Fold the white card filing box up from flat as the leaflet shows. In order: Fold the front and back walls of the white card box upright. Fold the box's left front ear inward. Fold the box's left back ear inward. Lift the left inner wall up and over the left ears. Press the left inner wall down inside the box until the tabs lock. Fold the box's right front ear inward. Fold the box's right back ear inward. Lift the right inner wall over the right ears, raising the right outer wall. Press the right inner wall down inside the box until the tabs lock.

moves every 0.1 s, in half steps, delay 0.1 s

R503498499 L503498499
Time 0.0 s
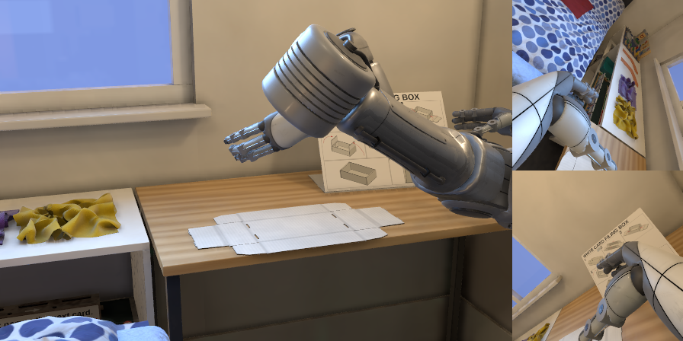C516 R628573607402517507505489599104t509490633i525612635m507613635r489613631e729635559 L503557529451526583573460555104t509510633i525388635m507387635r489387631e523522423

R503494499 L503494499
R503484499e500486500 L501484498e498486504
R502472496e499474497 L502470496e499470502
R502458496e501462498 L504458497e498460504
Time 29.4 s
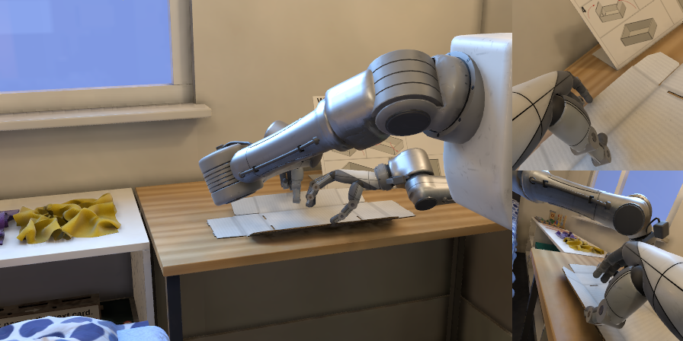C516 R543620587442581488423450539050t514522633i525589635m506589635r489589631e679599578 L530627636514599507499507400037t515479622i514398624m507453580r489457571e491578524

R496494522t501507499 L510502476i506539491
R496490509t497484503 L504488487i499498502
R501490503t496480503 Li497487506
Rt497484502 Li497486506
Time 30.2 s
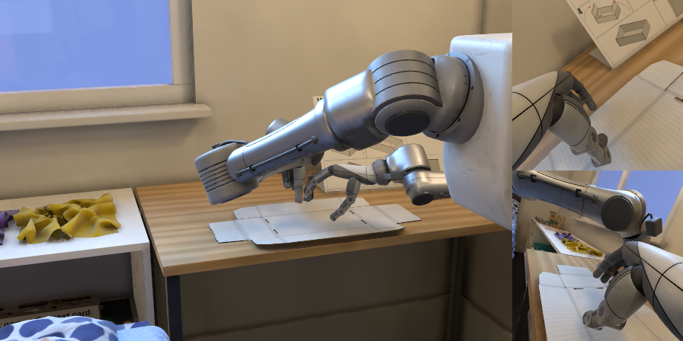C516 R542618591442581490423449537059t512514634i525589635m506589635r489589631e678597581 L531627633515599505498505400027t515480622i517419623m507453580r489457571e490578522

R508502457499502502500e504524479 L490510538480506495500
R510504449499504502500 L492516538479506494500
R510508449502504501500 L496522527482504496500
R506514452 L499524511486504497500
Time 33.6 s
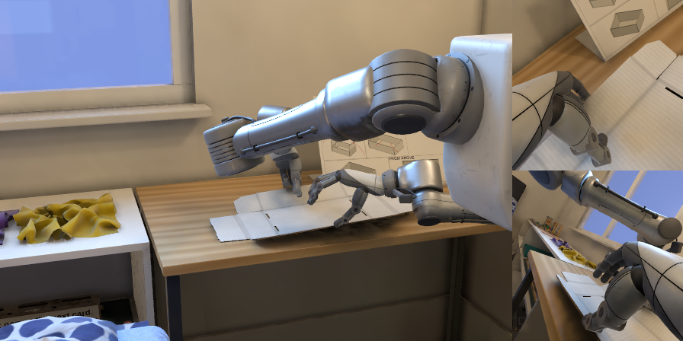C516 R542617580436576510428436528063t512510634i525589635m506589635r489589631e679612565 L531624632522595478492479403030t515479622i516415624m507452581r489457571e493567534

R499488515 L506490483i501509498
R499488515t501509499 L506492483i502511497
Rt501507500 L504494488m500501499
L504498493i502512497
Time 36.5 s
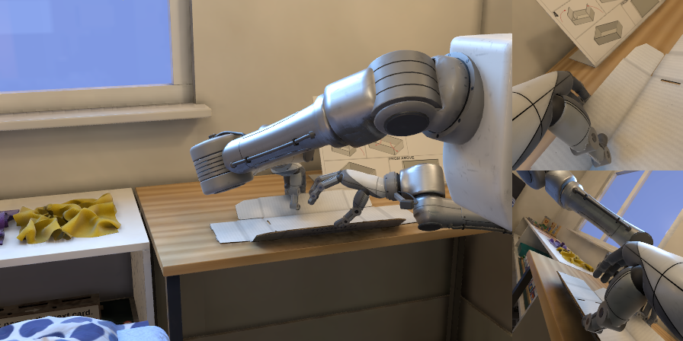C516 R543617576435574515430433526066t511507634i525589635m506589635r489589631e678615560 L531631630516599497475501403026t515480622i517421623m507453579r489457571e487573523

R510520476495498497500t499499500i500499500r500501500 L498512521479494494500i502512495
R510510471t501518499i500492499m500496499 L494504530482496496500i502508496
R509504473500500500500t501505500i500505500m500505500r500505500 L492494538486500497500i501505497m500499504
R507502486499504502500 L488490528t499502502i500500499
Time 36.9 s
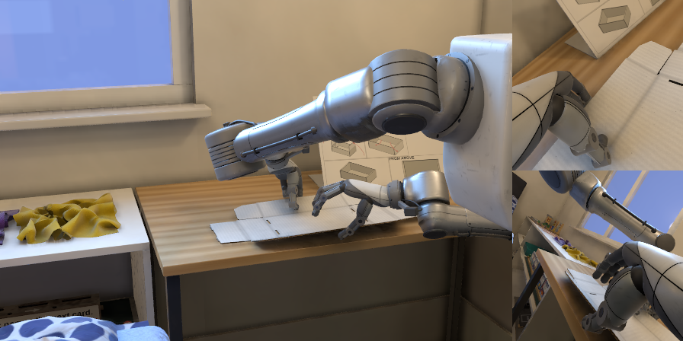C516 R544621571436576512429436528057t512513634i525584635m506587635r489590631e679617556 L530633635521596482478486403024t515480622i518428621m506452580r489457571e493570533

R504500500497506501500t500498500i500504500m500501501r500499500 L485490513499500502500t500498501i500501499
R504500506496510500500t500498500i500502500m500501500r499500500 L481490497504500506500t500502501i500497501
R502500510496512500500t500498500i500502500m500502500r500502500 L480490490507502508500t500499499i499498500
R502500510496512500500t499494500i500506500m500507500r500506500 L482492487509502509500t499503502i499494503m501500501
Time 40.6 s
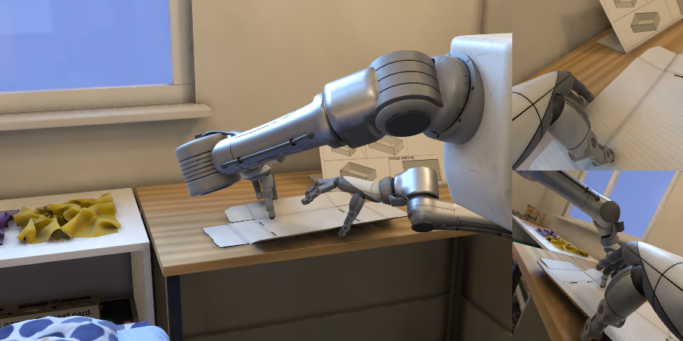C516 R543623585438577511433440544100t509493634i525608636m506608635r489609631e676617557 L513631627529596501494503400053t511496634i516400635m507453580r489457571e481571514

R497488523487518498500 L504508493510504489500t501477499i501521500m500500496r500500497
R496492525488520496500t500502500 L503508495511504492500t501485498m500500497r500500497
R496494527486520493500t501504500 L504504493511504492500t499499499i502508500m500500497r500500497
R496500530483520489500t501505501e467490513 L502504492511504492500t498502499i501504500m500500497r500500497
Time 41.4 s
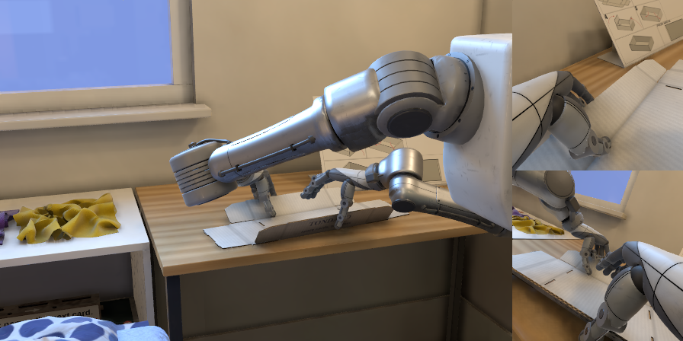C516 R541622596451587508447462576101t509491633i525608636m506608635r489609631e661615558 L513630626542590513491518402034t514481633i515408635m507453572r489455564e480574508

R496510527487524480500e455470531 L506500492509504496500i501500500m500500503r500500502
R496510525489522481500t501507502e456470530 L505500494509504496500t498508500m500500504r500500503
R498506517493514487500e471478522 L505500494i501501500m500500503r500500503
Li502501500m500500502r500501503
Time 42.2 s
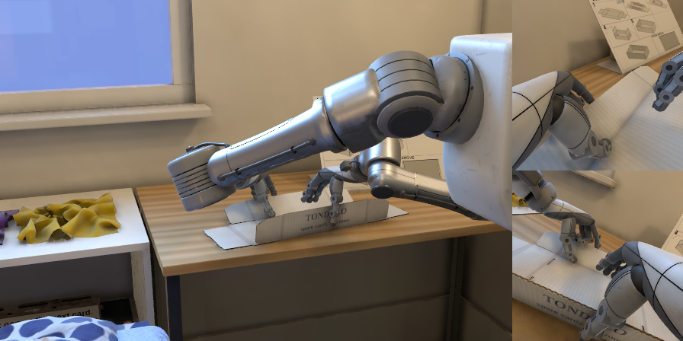C516 R541624602465593507457478587097t510495634i525608636m506608635r489609631e654610564 L513629625546587517490524404039t513484633i515405635m507453577r489456569e479575506

R499502502501502498500t500502500 L506502496501502503500
R500506509497508492500t500501500 L508494493500506513500e495486506
R499508515494514486500 L508486488499508524500e490476506
R498506513496510489500t500501501 L508482488500510531500i501502501
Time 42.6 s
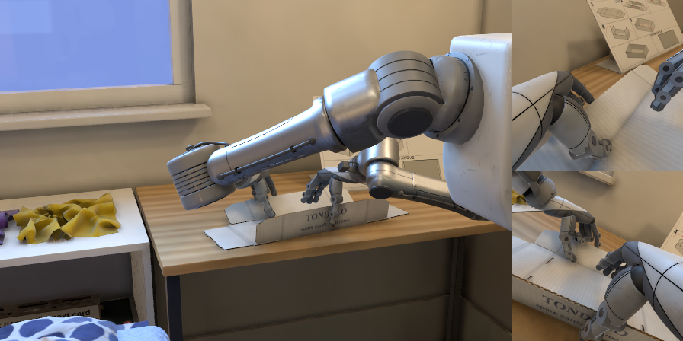C516 R541625603467594507458479589097t510495634i525608636m506608635r489609631e652609564 L513629625543589516487524404041t513485633i515404635m507453578r489456569e479574507

R500502504500504496500t500502501 L511480487499512533500t499505501i501502501m500500502r500500502
L512480486502512532500t499506501i502501501
L512480484504514529500
L512486479503514526500i503504501
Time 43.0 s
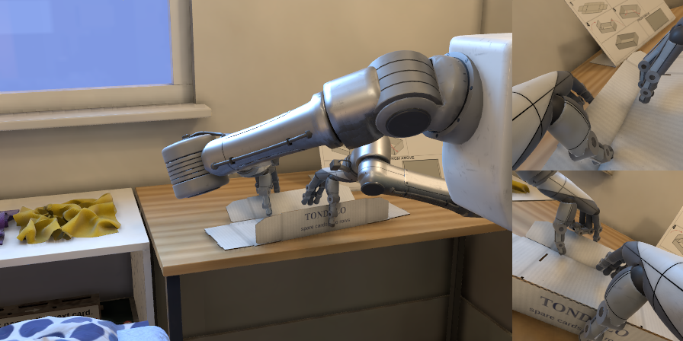C516 R541626604472596506462483591100t509492633i525608636m506608635r489609631e648608564 L513625623522596514476519405052t511494634i514400635m507453580r489457571e477569506

Rt501506501 L511488479504512524500
L512492475503510517500i503507501
Rt501508502 L515496474501508512500i504508501
Rt501510503 L518498473i504508501
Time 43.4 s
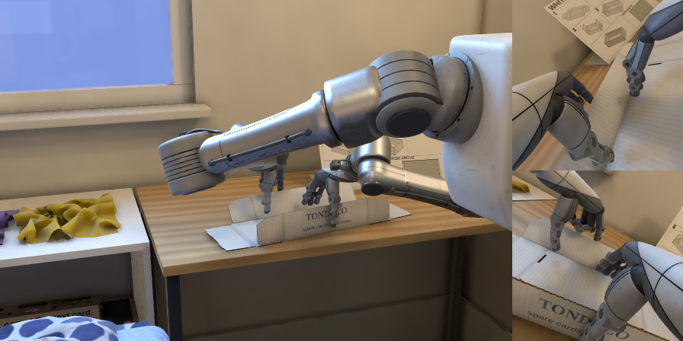C516 R541626604473596506462483591104t509489632i525608636m506608635r489609631e648608564 L514623618507599515465517408054t511496634i515399635m507453580r489456571e475568503

Rt502511503 L515498474498502504500i504508501
Rt502512503 L512502481498502504500i504508501
Rt502513503
Rt502513503 Li502508501
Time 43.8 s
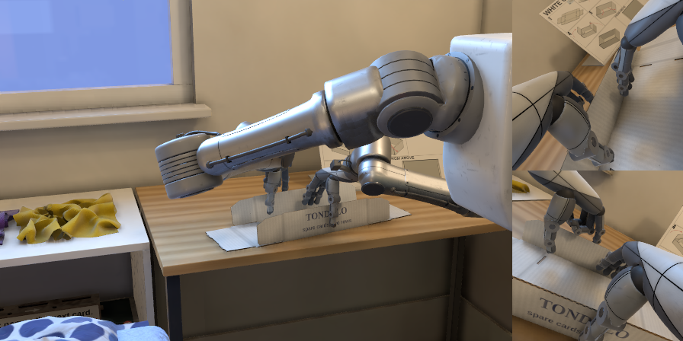C516 R541626604473596506462483591102t509490633i525608636m506608635r489609631e649608564 L516622614505599515464516408053t511496634i517401635m507453580r489456571e475568501

Rt502513503
Rt502513503 L504502496i501506501
Li501505501
Rt502512502
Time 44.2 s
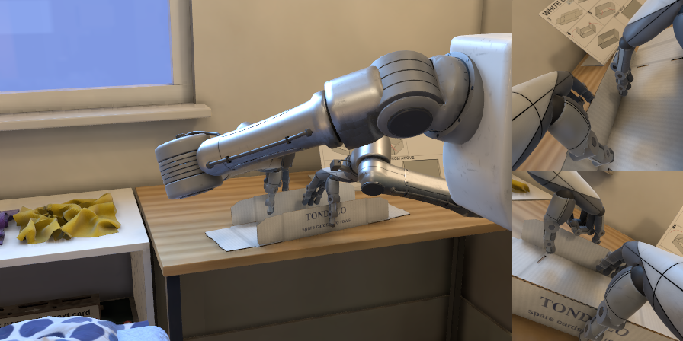C516 R541626604473596506462484591099t509493634i525608636m506608635r489609631e648608564 L516622614505599515464516408051t511496634i517404635m507453580r489456571e474568501

Rt502512502 Li501504501
L505504494
Rt501510502i500501500m500501500r500501500 L508504488
R498488504507500499500t501506502i500504500m500504500r500504500 L509504487498502504500i501504501
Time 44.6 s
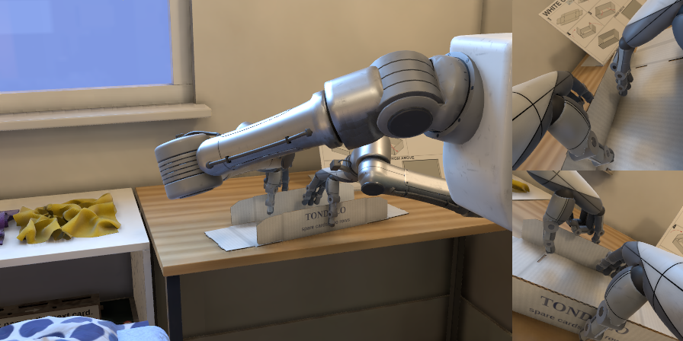C516 R541626604473596506462484591098t509494634i525608636m506608635r489609631e648608564 L516622614505599515464516408052t511496634i516403636m507453580r489456571e474568501

R495472506514502498500t501508502i500501500m500501500r500501500 L509504487
R494468508516502499500t501505502i500502500m500503500r500503500 L508506488
R495472506513502500500t501504501i500502499m500501500r500501500 L507506490496500503500i502505500
R496476504510500503500t500502500i500505498m500504499r500504498
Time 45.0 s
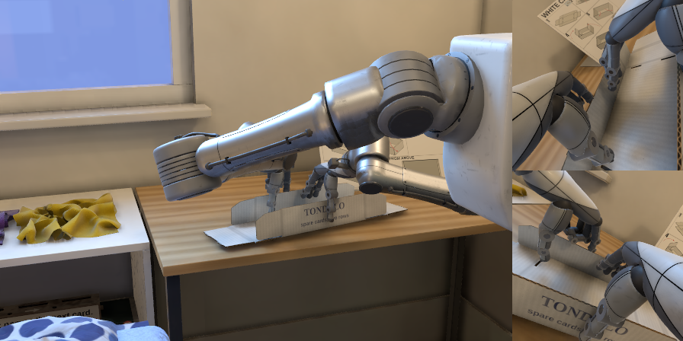C516 R540621606474595514463476590103t509492634i525611635m506612635r489612632e647606566 L517622612504599515464516408052t511496634i516403636m507453580r489456571e474569499

R496480504507500504500t500501499m500500499r500500499 L507502495i502504500
R497484505505500503500t501503500m500502499r500502499
R496490507t501503501m500499501r500499501 L504502496
R496494507t501505501i500501499m500503499r500503499
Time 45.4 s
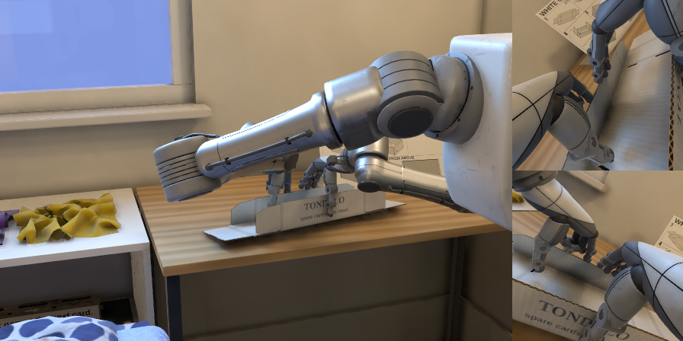C516 R539618607473594519463472589104t509488632i525615634m507614634r489614630e646606566 L517623611503599514464514408052t511496634i516403635m507453580r489456571e474569499

R496496507t501504500m500502499r500502499 Li502503500
R495498506500500500500t500502499i500504498m500505497r500505497
R495500506496500498500t500499498i500503499m500502499r500501499
R494502508493500496500t500499498i500503498m500504498r500504498 Li502503501
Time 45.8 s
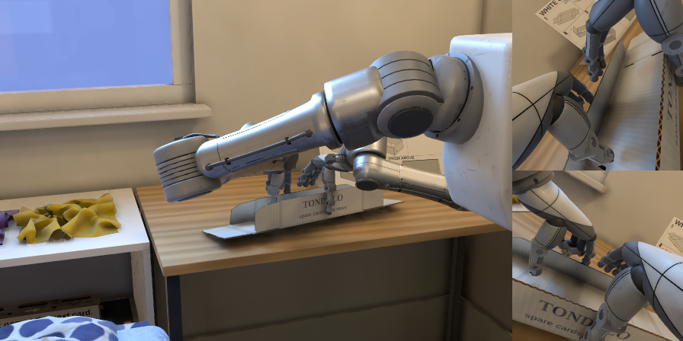C516 R538618608473595518463472589104t508487631i525616633m507616633r489617629e645605567 L517623611503599514464514408052t511496634i516403635m507453580r489456571e474569499

R494506508488500496500t500499499i500501499m500502499r500502499e485484513
R496506509487500496500t500497497i500504497m500505497r500505497
R498506508487500494500t500498499i500503499m500502499r500502499
R497510505483500494500t499495497i500505497m500504497r500505497
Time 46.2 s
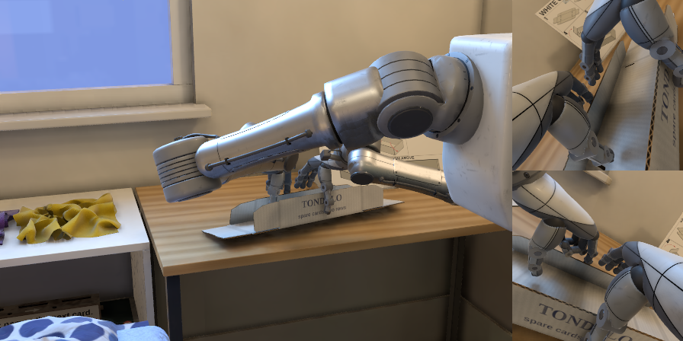C516 R537619610476597510462481590104t508483628i525619631m507620631r488621627e643603568 L517623611503599514464514408052t511496634i516403636m507453580r489456571e474569499

R499512502480500495500t500497499i500502499m500501499r500501499
R501516498479500494500t499494497i500503497m500504497r500503498e488482514
R504516497479500494500t499488496i500506496m500506496r500506496e494474526 Li501502500
R504510497485500495500t498484491i500509493m500509493r500509493e496476522
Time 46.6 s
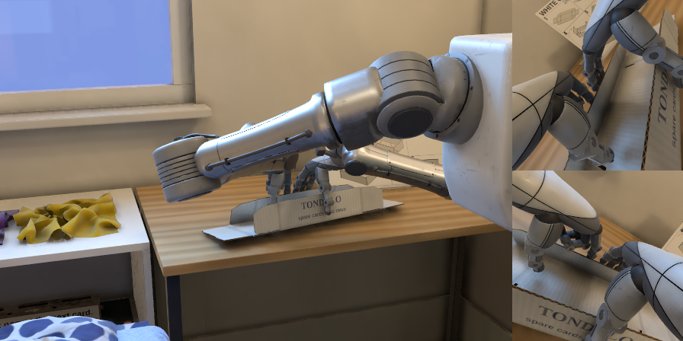C516 R537623610481598497461495592104t508481627i525624628m507624629r488624625e640600570 L517623611503599514464514408052t511496634i517403636m507453580r489456571e474569499

R503504499t499484485i500510491m500510491r500511490
R503500499498500499500t499482483i500510490m500510490r500510490
Ri500508493m500507493r500507493
R502500501i500504497m500504497r500503497
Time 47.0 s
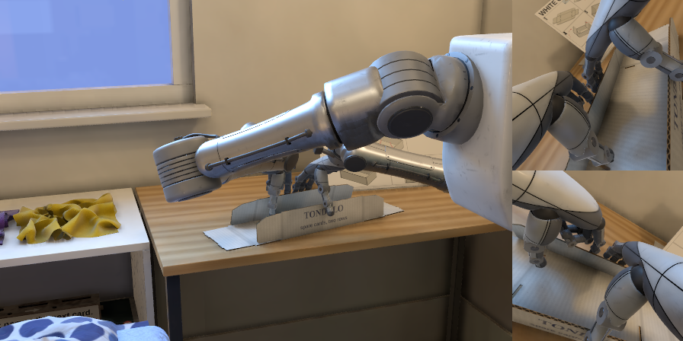C516 R537624609483598490461503592104t506468620i525637616m507638617r488639612e640597573 L517623611503599514464514408052t511496634i516403635m507453580r489456571e474569499

Rt500492489
Rt500491489 L498498508502502496500
Rt500490488 L491496522504504488500t500501500i501501501
Rt500490488 L489486526504504487500
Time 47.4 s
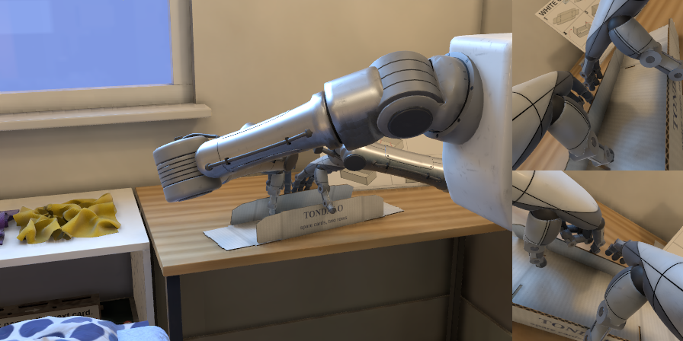C516 R537624609483598489461503592104t506465617i525640615m507640615r488640611e640597573 L517623613505599515464516408052t511496634i516403635m507453580r489456571e474568500

Rt500491488 L489472521506502487500i501499500
L487450498506502492500t500502500i500497500
Rt500492489r500499501 L485430468504506497500i499496499
L480430441503516499500t500503500i499496500
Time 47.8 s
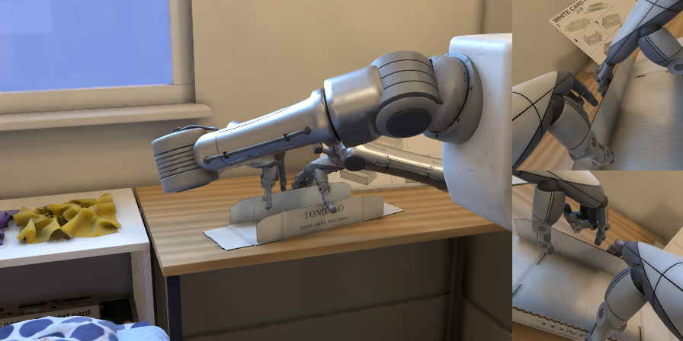C516 R537624610483598490461503592104t506462615i525640615m507640615r488641610e640597573 L514617616513597518464522409054t511497634i517402636m507453580r489456571e473564500

Rr500499502 L475444425504524500500
Rr500498502 L473462415505530498500t500504500i500497500
L474474409505532498500
Rr501497502 L478484404505532498500t500504500i500496500
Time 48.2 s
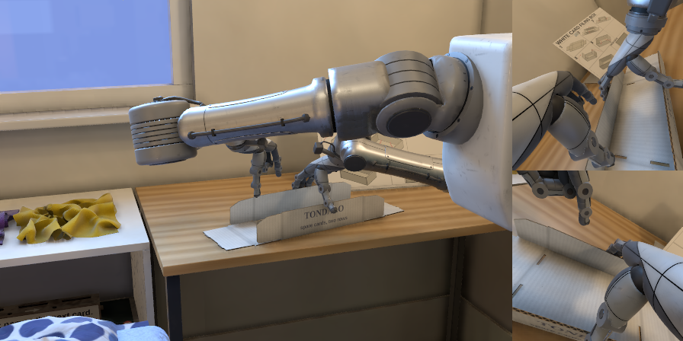C516 R537624609483598490461503592104t506461615i525640615m507640615r488642610e640597573 L508605599517596520448526419061t510501634i516397636m507453580r489456571e465545483

L484490403505532498500t500502500i500498500
L494498403505532498500t500504500i500496500
Rr500497502 L504508406505532498500
L507508432504524497500
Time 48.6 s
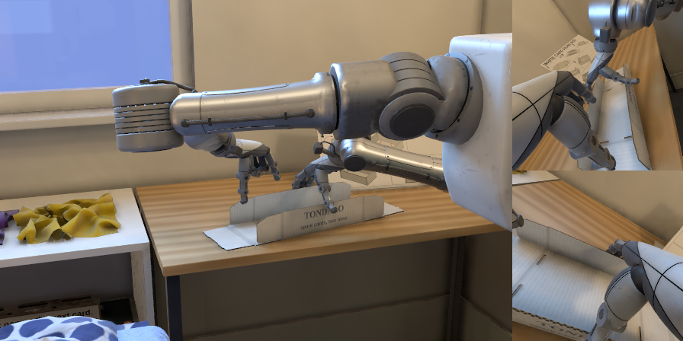C516 R537624609483598490461503592104t506461615i525640615m507640615r489642611e640597573 L506604578522595521431531434068t509506634i516392635m507453580r489456571e464541468

L504504470
Rr500497502
L503500499
Rr500497502
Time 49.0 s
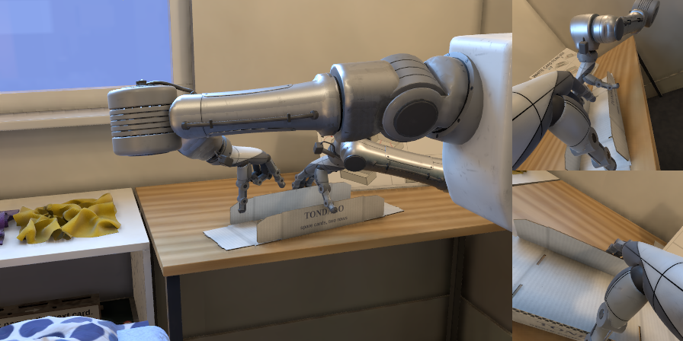C516 R537624609483598490461503592104t506461615i525640615m507640615r489641611e640597573 L506605572525595521427532440069t509507634i516391635m507453580r489456571e464541466

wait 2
Lt500501500i500499500
Rr501496502 Lt500502499i500498499
Rt500494491 Lt500503499i500497499
Li500497499
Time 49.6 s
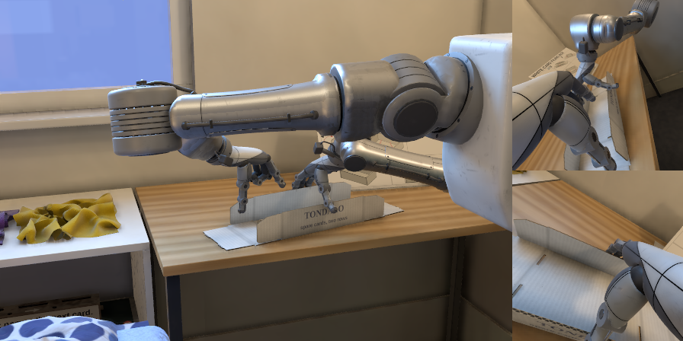C516 R537624609483598490461503592104t506461615i525640615m507640615r489640611e640597573 L506605572525595520426532440070t509509633i516392635m507453580r489456571e464541466

hold
Rr500498501
hold
Ri500501499m500501499r500499501 Lt500498501i500501500
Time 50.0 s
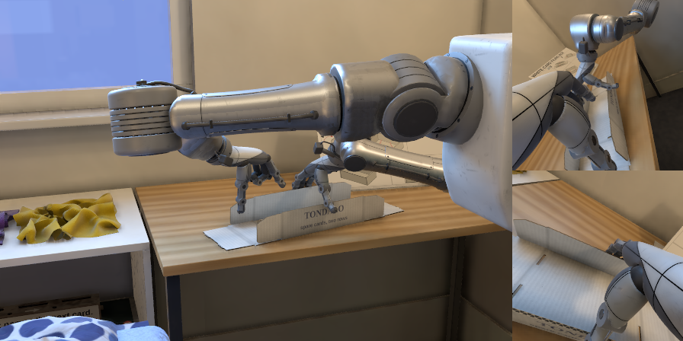C516 R537624609483598490461503592104t506461615i525640615m507640615r489640611e640597573 L506605572525595520426532440073t509510633i516390635m507453580r489456571e464541466

R503502499r500499500 L498504490
R502506501 L495514479499500502500t500497501i500499500e500494491
R502508501t500493491i500502498m500502498r500501498 L493524474500502504500t501497500i500499499
R502512501 L494530477501502507500i500499499
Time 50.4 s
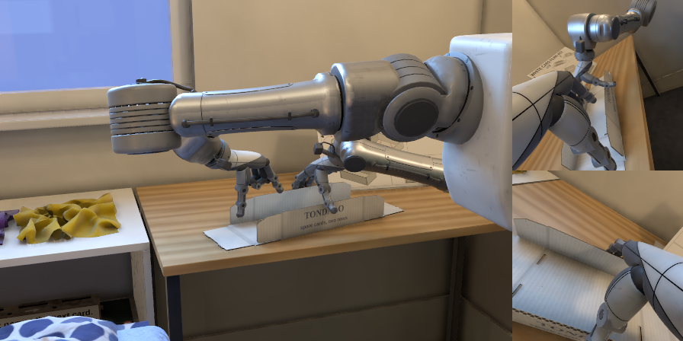C516 R537625609483598490461503592104t506460614i525641614m507641614r489641609e640597573 L505607569524595520426531440068t509507634i516393636m507453580r489456571e464540465

R502512501t500494491r500501499 L495534479500502509500t501497500i500501500
L496534480499502511500t501496500i500498499
L497536483499502511500t501495500
Rr500499502 L498536486500502509500t501496500i500495498
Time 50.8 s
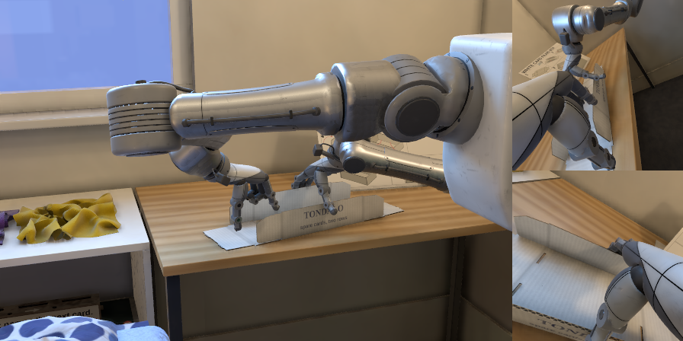C516 R537626610484598490461503592104t506460614i525643612m507643612r489644607e640597572 L503616564517597519423525442059t510501634i517399637m507453580r489456571e464541462

L497538487500502509500t501496500i500491498
Rr499498502 L499538488500502509500t500494501i500499500m500500499r500500499
Rr499497503 L496532498501502507500t500501500i500493498m500501500r500501500
Rt500494492 L489522508t500498500i499498499m500500501r500500501
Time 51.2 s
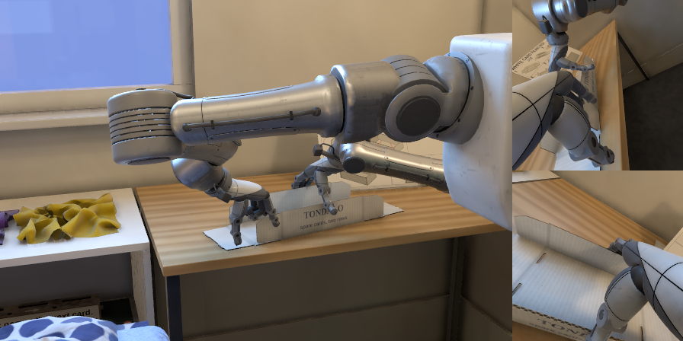C516 R537626610484598490461503592104t506460614i525643612m507643612r489645607e640597573 L502624563512597519421521443056t511497634i517395637m507453580r489457571e465544462

Rr499497503 L484512519500500500500i499501499m500500501r500500501
Rr499496503 L483502530501500498500t501497500i500506499
L485496539502500496500t500497500i500504499e501522530
L489496544502500496500t500496500i500503498
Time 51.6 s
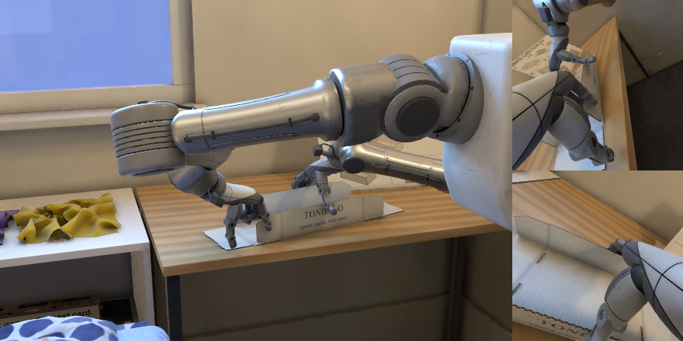C516 R537625610484598490461503592104t506460614i525643612m507643612r489644608e640597573 L498626569513597520421523443051t511494634i516401636m507453581r489457572e465549467

L496496545500500496500t501494500i500504499
L502496546496500494500t501497500i500506500
L511496546493500492500t501495500i500508500
Rr500496503 L520496546491500491500i499505500
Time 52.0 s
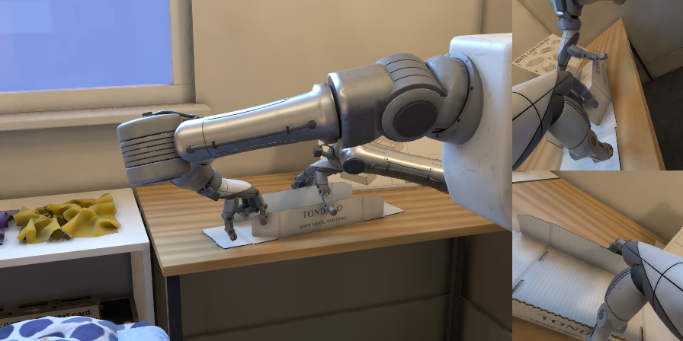C516 R537626610483598490462503592104t506460614i525643612m507643612r488644608e640598572 L498626579519597517422525443041t512489634i517411636m507453581r489457572e466555476

Rt500495492 L526496542490500488500t501494500i499503500
Rr501496503 L532496538490498488500t500497500i499504500
L537498534490500488500t501495500i500505500
Rr501497502 L540498527492504489500t501493500i500504500
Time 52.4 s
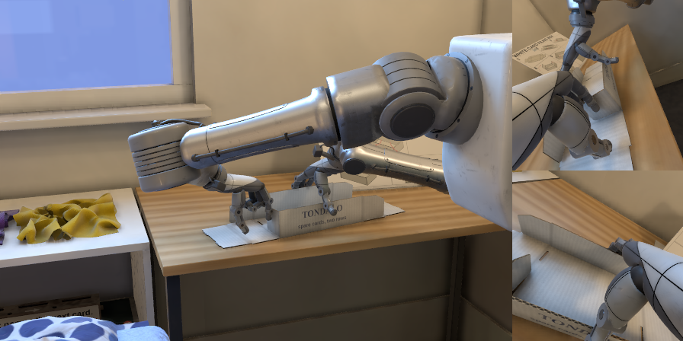C516 R537626610483598490462502592104t506460614i525643612m507643612r488643608e640598572 L504625586526596511424528441033t513484634i516418636m507453581r489457572e467559483

Rr501497502 L544498520495508488500t500498500i500504500
L545500513496510489500t500489498i501515497m500500498r500500498e514518536
Rr501498502 L553500502501512494500t502477495i503526493m500500496r500500497
L563498486502514496500t503464488i505534486r500500497
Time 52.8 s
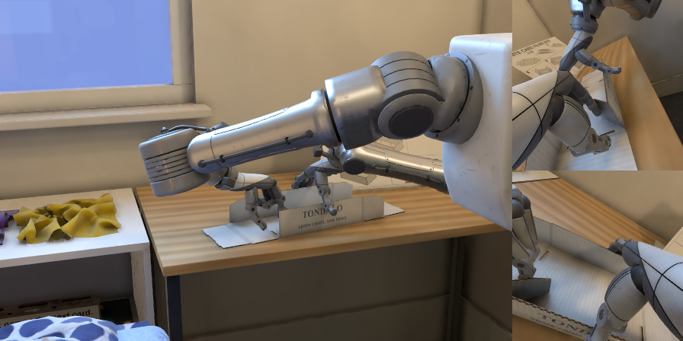C516 R537626610483598490462503592104t506460614i525643612m507643612r488643608e640598572 L515626590535594505422532446009t515470632i518436633m507453578r489457570e471564492

Rt500495493r501498502 L552482481504510497500t499505502i498488503m500500499r500500499
L527456487i496473507m500500502r500500502
R500502500 L497434501498498499500i496469507
L470422516497492501500i498479502m500500502r500500502e487454507
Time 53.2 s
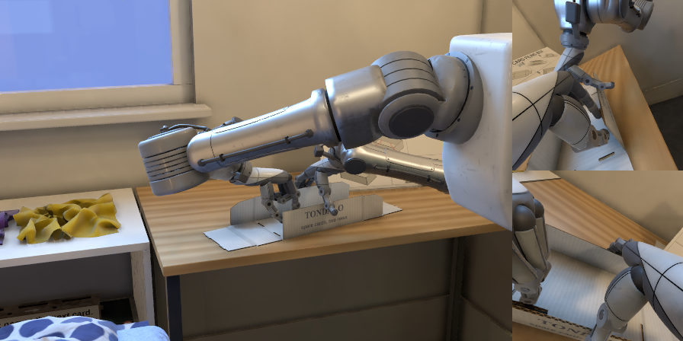C516 R537626610483598490461503592104t506460614i525643612m507643612r491642609e640598572 L521620588536593505420534450016t515472634i516427635m507453578r489457570e470563491

L439432532496482500500i500495500
Rr498499501 L419456542494470499500i501507499m500500501
L410482547492464498500i501509499
L409500549493464501500i500506500
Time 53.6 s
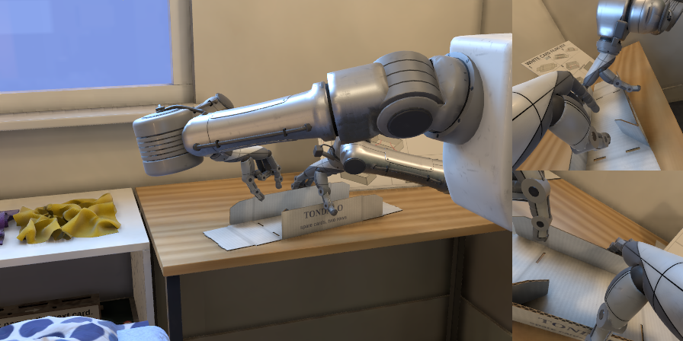C516 R537626610483598490461503592104t506460614i525643612m507643612r489643609e640598572 L504608596536593507432531433021t514475634i516421636m507453580r489457571e468554493

L414524547493464501500i500503500
L421544541493462501500
Rr498499501 L437560531495468502500e511520523
L459568520496476503500
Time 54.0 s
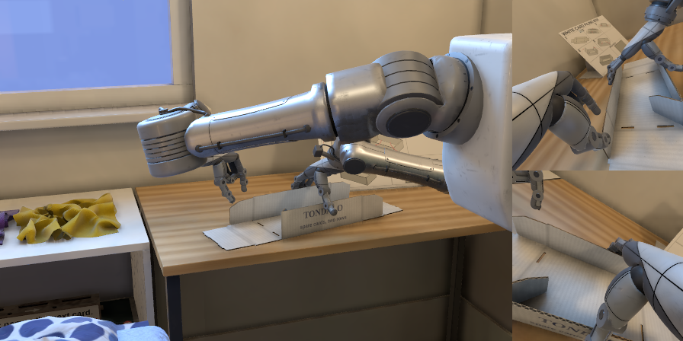C516 R537626610483598490461503592104t506460614i525643612m507643612r489643609e640598572 L488615605534593510450527418020t514475634i516423636m507453580r489457571e469556496

L481556497498486504500
Rr499499501 L498536472
L517516453503506504500
L534504445509516504500
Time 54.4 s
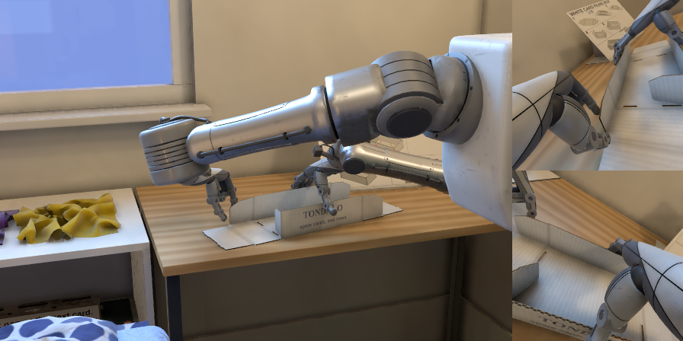C516 R537626610483598490461503592104t506460614i525643612m507643612r488644608e640598572 L486625601532594512455526415020t514475634i516423636m507453580r489457571e469560493

Rt500496494 L546500453516522508500
Rr500498501 L552498468520524510500
L559500485524524514500e501512480
L567504500528520516500e503512490
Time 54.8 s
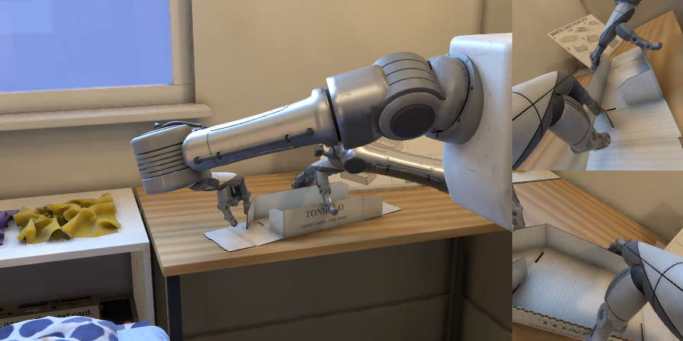C516 R537625610484598490460503592104t506460614i525643612m507643612r488643608e641598573 L494625595526594522440533427018t514475634i516428635m507453580r489457571e468561484

L576508518526514515500
L579512535524508514500i500493501
L569514554519504512500i500489502
L551514568510504507500i500485503
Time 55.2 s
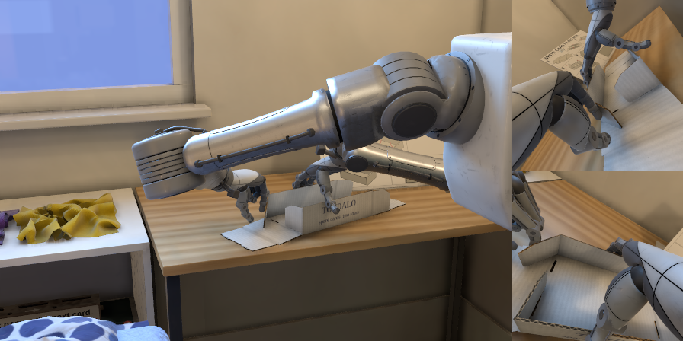C516 R538625609483598489460503591104t506460614i525643612m507643612r488644607e641597573 L504624601519591536434539436015t514475634i517435633m507453580r489457571e469563484

L531492558i500483502
Rt500496495r501497503 L517460533i500484502
Rr502496504 L501432503496496503500i500486501e484446505
Rr502495504 L488426479489486499500
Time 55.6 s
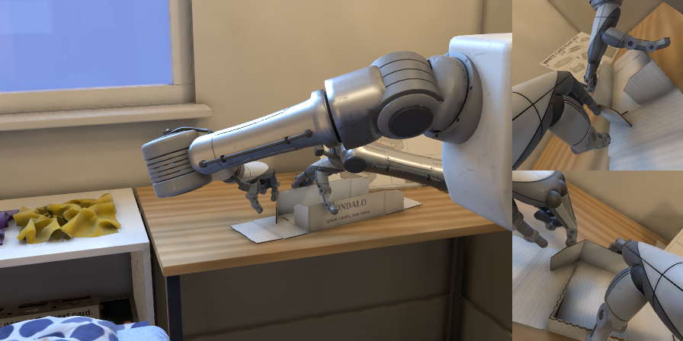C516 R537626610483598489460503592104t506460614i525643612m507643612r487646606e641598573 L508620611518591538433540437021t514475634i516423636m507453580r489457571e471565493

Ri499499500r502494505 L474436467482478496500i500497500
L468454462477474493500i500501499
Rr502493505 L462466459475472492500t500493498i500510498m500500499r500500499
Rt500497495 L462476454477472493500t500501500i500503500m499500500r500499500
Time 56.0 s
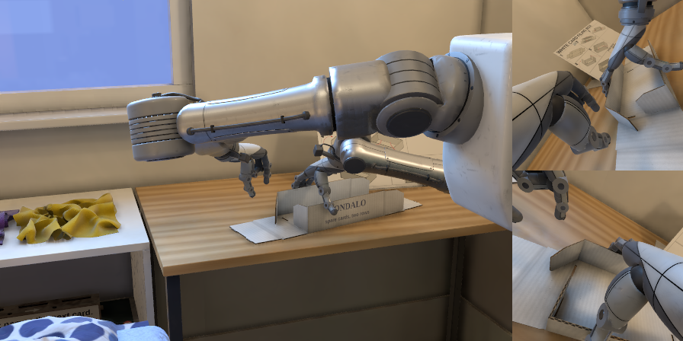C516 R537626610483598490461503592104t506460614i525642611m507643612r488645607e640597573 L502609603516595527446532422024t514475634i517417636m507453580r489457571e466549488

Ri500500501r502493505 L461482452477472493500i500503500r500500501
Rr501493505 L460488451475472492500t499505500m500500501r500500501
Rr501492506 L458496450475472492500
L460500451475472492500t500502500i499500500
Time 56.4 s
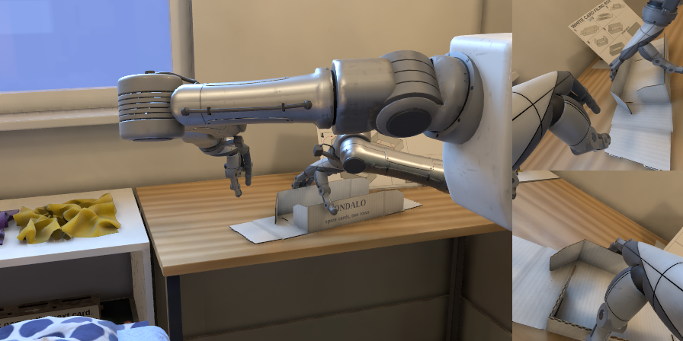C516 R537626610483598490461503592104t506460614i525643612m507643612r489645607e640597572 L492606590518598512468517407023t514476634i517421635m507453580r489457572e464537477

L460506451475474492500t500502500
L460512451477474493500i500499500
Rr502492506 L461518454477472493500t500502500i500499500
L462526454475472492500
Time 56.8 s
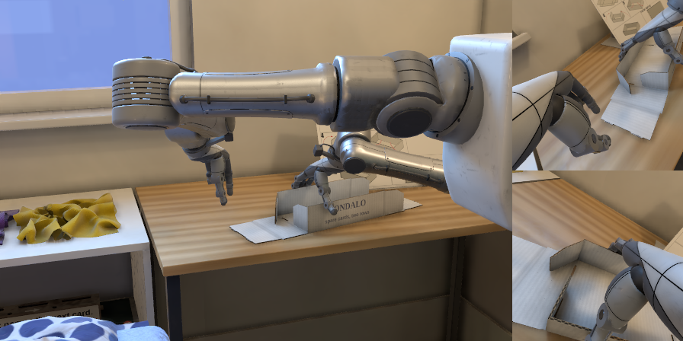C516 R537626610483598490461503592104t506460614i525643612m507643612r489644607e640597572 L484608581522598500486503401025t514478634i516420635m507453580r489457572e463533473

Ri500499500 L464534460475472492500i500499500
Rt500497496r501491506 L469542464476474495500t500501500
L478550473478476496500e498516513
L486556484480478495500e500524518
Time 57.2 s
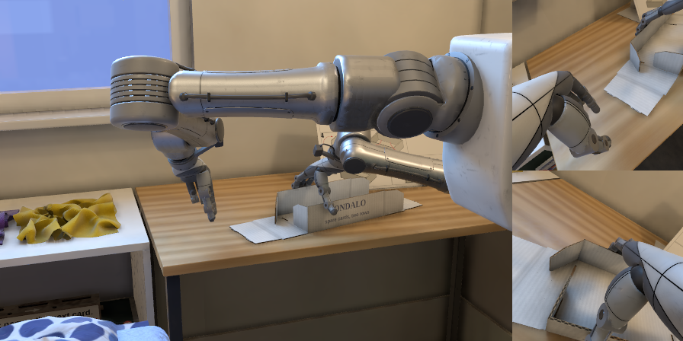C516 R537626610483598490461503592104t506460614i525642612m507643612r489644607e640597572 L476616572529595488507485401027t514479634i516419635m507453580r489457572e464532470

L495542493487484496500e500522518
Rr501491507 L500516496
hold
hold
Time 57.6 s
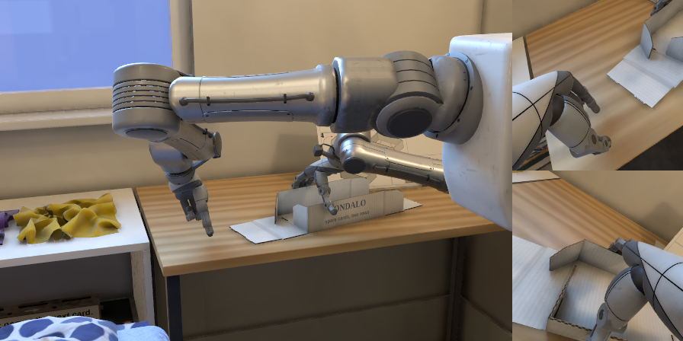C516 R537626610483598490461503592104t506460614i525642612m507643612r489644608e640597573 L475623570533593483515477404027t514479634i516419635m507453580r489457572e463535473

L531500518506514501500
L560502537513528500500
Ri500501500 L573504543518534500500t500499500i500501500
Rt500498496 L571504542519534498500
